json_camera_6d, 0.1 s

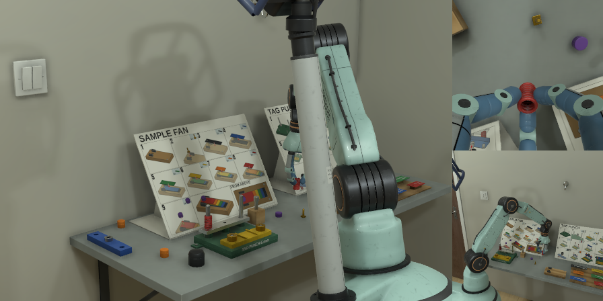R 212 86 2036, -3 97 25, -99 -7 14, 15, tips 0 -16 146, 14 8 146, -13 8 146. Base. Camera 685, 0 -97 -25
{"arm": {"position": [0.212, 0.086, 2.036], "rotation": [-0.155, 0.241, -0.958, -0.987, -0.067, 0.143], "gripper": 0.015, "thumb": [0.000, -0.016, 0.146], "index": [0.014, 0.008, 0.146], "middle": [-0.013, 0.008, 0.146]}, "base": [0.000, 0.000, 0.000]}

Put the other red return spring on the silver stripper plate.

{"arm": {"position": [0.190, 0.066, 1.992], "rotation": [-0.051, 0.235, -0.971, -0.998, -0.040, 0.043], "gripper": 0.001, "thumb": [0.000, -0.005, 0.141], "index": [-0.001, 0.000, 0.138], "middle": [0.001, -0.001, 0.137]}, "base": [0.000, 0.000, 0.000]}
